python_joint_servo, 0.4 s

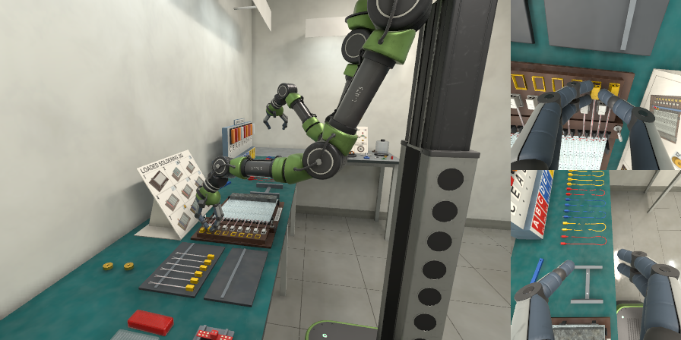R joints 35 9 128 0 -87 126, 446 -562 370, -1 -63 -78, -100 -7 7, 62, tips 0 -40 146, 12 39 146, -12 39 147. L joints -19 16 69 -16 -48 -154, 606 63 52, 0 0 -100, 100 0 0, 7, tips 0 12 145, 12 -12 147, -12 -12 147. Torso joints 749. Base. Camera 258 905 481, 20 -95 -24, -98 -20 0
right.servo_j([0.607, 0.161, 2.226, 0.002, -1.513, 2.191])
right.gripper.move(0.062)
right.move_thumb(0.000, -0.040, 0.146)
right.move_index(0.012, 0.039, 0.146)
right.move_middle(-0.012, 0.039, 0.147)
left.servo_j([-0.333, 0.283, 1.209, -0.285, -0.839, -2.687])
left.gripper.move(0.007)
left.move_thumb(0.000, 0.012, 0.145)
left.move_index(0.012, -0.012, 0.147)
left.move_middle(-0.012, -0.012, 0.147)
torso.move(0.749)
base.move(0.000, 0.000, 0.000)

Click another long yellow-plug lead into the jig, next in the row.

right.move_thumb(0.000, -0.040, 0.145)
left.servo_j([-0.334, 0.290, 1.168, -0.296, -0.807, -2.672])
left.gripper.move(0.000)
left.move_thumb(0.000, 0.002, 0.141)
left.move_index(0.012, -0.003, 0.143)
left.move_middle(-0.012, -0.004, 0.144)
